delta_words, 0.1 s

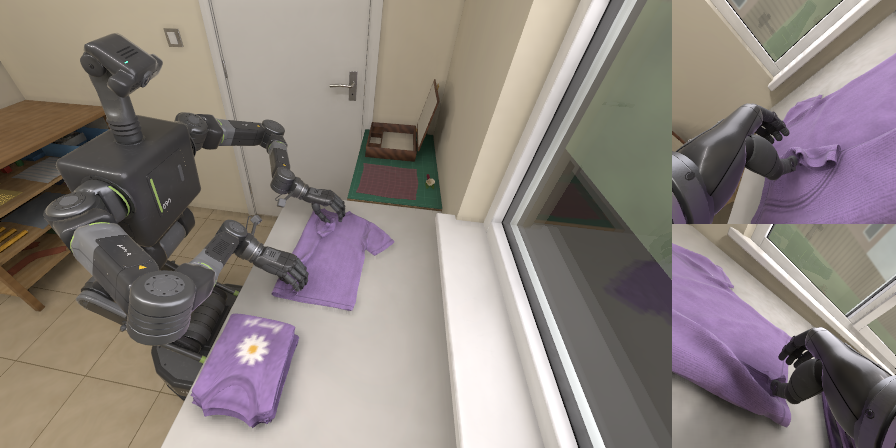R -114 707 555, 31 95 -8, 92 -32 -21, 35, tips 15 22 124, 21 71 125, 4 72 125, -13 72 122, -27 74 109. L -3 703 822, 44 89 -9, -87 45 18, 34, tips 15 -22 124, 21 -72 125, 4 -71 125, -12 -72 121, -27 -74 110. Base. Camera 749, 1 66 75, 100 -1 0

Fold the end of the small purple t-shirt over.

R right 7 up 11 near 1 tipaway 1 tipleft 1t500501500i500500500m500500500r500500500l500500500 L right 11 up 10 near 3 cw 1 tipleft 2t500500500i500500500m501499500r500500500l500500500 B500500500
